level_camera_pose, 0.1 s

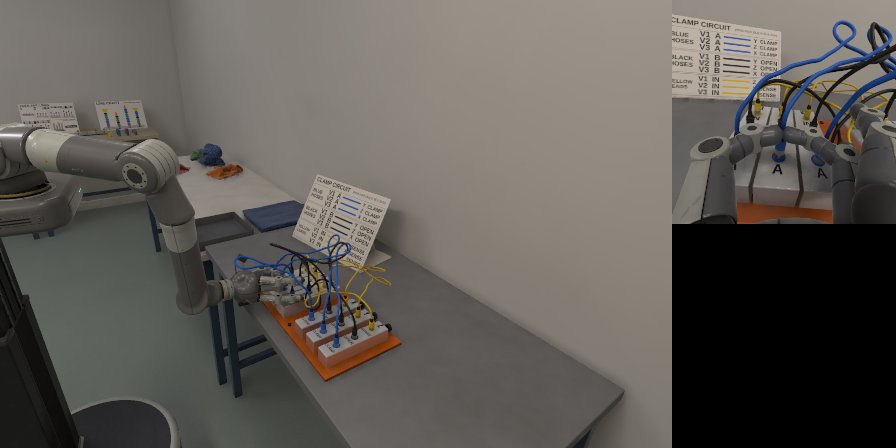R -152 659 1046, 82 9 56, 57 -6 -82, 0, tips 0 -14 159, 30 94 176, 0 8 161, -30 95 176. Base. Camera 1619, 1 41 91, 100 -3 0
R462665512582509556557494418000t500500500i500500500m500500500r500500500 B500500500

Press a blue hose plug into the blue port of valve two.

R461667511582514556557494418000t500516489m500474480r500501500
